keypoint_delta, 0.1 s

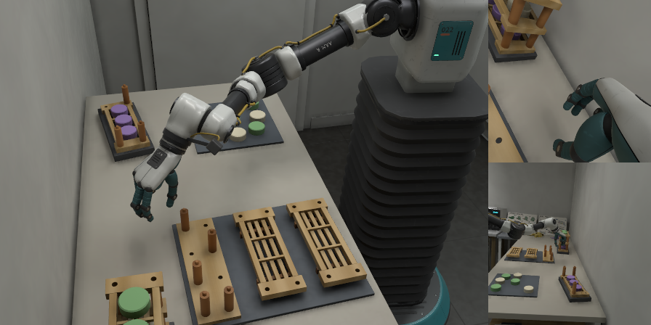R -181 769 827, -4 100 -4, -70 -5 -71, 45, tips 15 17 124, 24 77 125, 6 77 125, -10 40 66, -21 39 59. Base. Camera 912, 1 61 79, 100 -1 0

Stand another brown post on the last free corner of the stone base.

R499500501504501502497500496t499499500i500500500m500501500l499500500 B494503550
